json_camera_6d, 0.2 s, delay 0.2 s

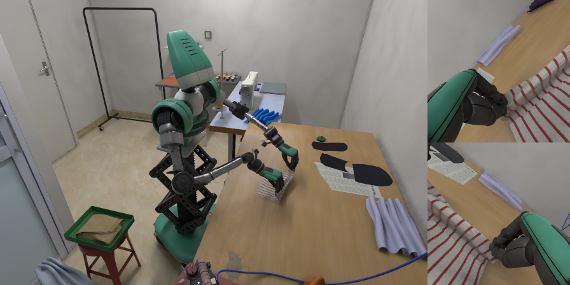R 316 224 1303, 31 87 40, 89 -11 -44, 0, tips 14 43 124, 22 47 125, 5 50 126, -13 47 122, -28 49 109. L 430 138 1458, 24 93 30, -70 -5 72, 0, tips 15 -40 125, 23 -51 126, 5 -50 127, -13 -47 122, -28 -49 110. Base. Camera 1731, -1 -86 -51
{"right": {"position": [0.316, 0.224, 1.303], "rotation": [0.332, -0.489, 0.807, 0.892, -0.114, -0.436], "gripper": 0.000, "thumb": [0.014, 0.043, 0.124], "index": [0.022, 0.047, 0.125], "middle": [0.005, 0.050, 0.126], "ring": [-0.013, 0.047, 0.122], "little": [-0.028, 0.049, 0.109]}, "left": {"position": [0.430, 0.138, 1.458], "rotation": [-0.677, 0.376, -0.632, -0.697, -0.053, 0.715], "gripper": 0.000, "thumb": [0.015, -0.040, 0.125], "index": [0.023, -0.051, 0.126], "middle": [0.005, -0.050, 0.127], "ring": [-0.013, -0.047, 0.122], "little": [-0.028, -0.049, 0.110]}, "base": [0.000, 0.000, 0.000]}

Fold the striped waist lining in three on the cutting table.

{"right": {"position": [0.286, 0.219, 1.321], "rotation": [0.332, -0.487, 0.808, 0.833, -0.250, -0.493], "gripper": 0.000, "thumb": [0.018, 0.070, 0.110], "index": [0.019, 0.032, 0.117], "middle": [0.005, 0.040, 0.121], "ring": [-0.013, 0.047, 0.122], "little": [-0.028, 0.050, 0.109]}, "left": {"position": [0.402, 0.133, 1.474], "rotation": [-0.677, 0.375, -0.633, -0.654, 0.087, 0.751], "gripper": 0.000, "thumb": [0.019, -0.070, 0.111], "index": [0.019, -0.032, 0.117], "middle": [0.005, -0.040, 0.121], "ring": [-0.013, -0.047, 0.122], "little": [-0.028, -0.050, 0.110]}, "base": [0.000, 0.000, 0.000]}
